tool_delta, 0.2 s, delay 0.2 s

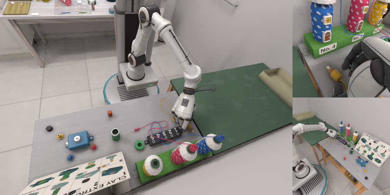R 338 683 309, 35 91 -23, -55 1 -83, 23, tips 24 36 155, 24 98 156, 9 62 105, -14 57 94, -30 55 85. Base. Camera 698, 11 81 57, 99 -13 0

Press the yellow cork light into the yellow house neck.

R503504521500501501500t500500500i500500500m501500500r500500500l500500500 B500500500
